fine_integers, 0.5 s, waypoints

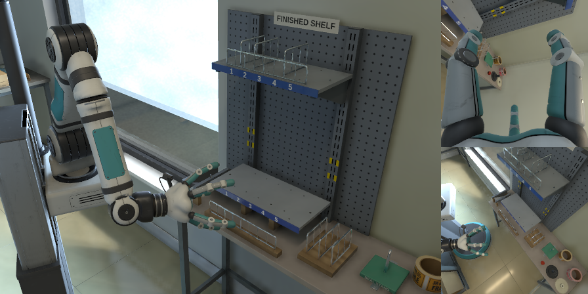R 395 -350 371, 99 -2 -13, 3 -93 36, 158, tips 0 -90 147, 85 -28 147, 53 73 147, -53 73 147, -85 -28 147. Base. Camera 54 -1169 988, 35 82 -46, 92 -39 0
39512,-34954,37149,21504,3858,18797,15810,0,-8982,14668,8547,-2788,14667,5282,7276,14667,-5282,7277,14666,-8548,-2788,14667,0,0,0

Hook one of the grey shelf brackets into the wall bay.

39481,-35017,28396,21502,3857,18796,15810,0,-8980,14669,8546,-2789,14668,5280,7275,14668,-5281,7275,14668,-8546,-2789,14668,2,3,0
